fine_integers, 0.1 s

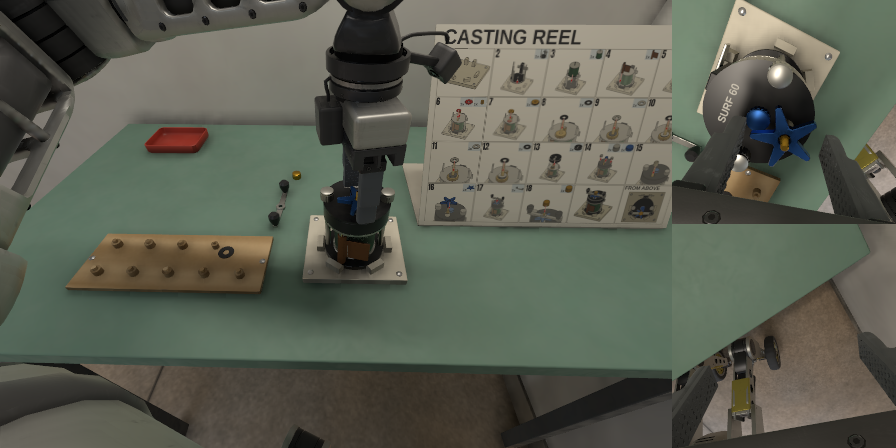R 400 -357 1075, 0 0 -100, 0 -100 0, 110. L 372 103 987, 0 0 -100, -84 -55 0, 58. Base. Head 22 45. Camera 115 30 1204, 65 26 -71, 37 -93 0
40012,-35681,107502,-31415,4,-1,11000,37175,10345,98689,27631,-14931,59,5840,0,0,0,3795,7903

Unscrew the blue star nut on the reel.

40013,-35684,107507,-31415,5,-1,11000,37081,10307,98689,29493,-10813,60,5840,-22,-2,1,3786,7903
